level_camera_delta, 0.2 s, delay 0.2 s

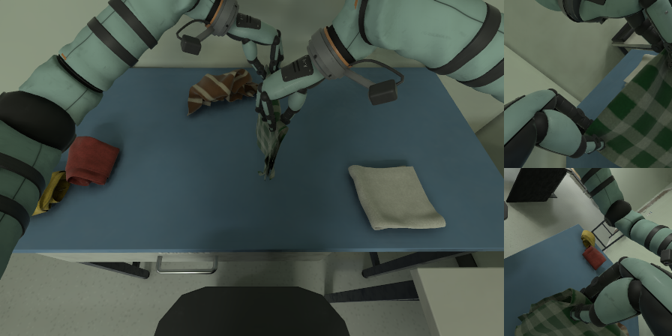R 37 291 261, -8 100 0, -100 -8 -3, 0, tips 13 29 106, 18 41 105, 2 42 106. L 33 290 392, 26 97 0, -97 26 -3, 0, tips 13 -31 105, 18 -42 105, 5 -42 106. Base. Head 0 48. Camera 1298, 0 86 52, 100 0 0

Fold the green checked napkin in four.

R539501488500501497499t504534484i497482491m502488494 L541501488501501500500t503470485i498519490m500511494
